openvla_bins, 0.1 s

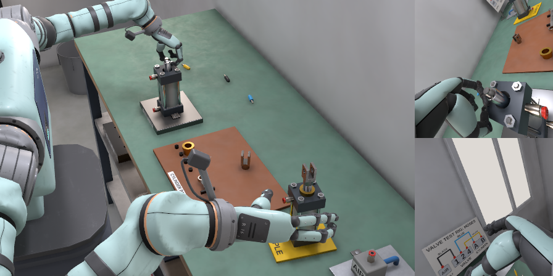R 126 96 797, 57 -17 80, 80 32 -50, 81, tips 13 -10 103, 18 89 104, 3 90 105. L -107 -221 1730, 3 78 63, -98 -9 16, 0, tips 9 -29 90, 21 -45 91, 6 -37 60. Base. Camera 1066, -3 -78 -62

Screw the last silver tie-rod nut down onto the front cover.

129 128 129 128 128 128 255 128 128 128 128 128 128 128 128 128 128 128 129 128 128 128 15 128 128 128 128 127 128 128 128 128 128 128 128
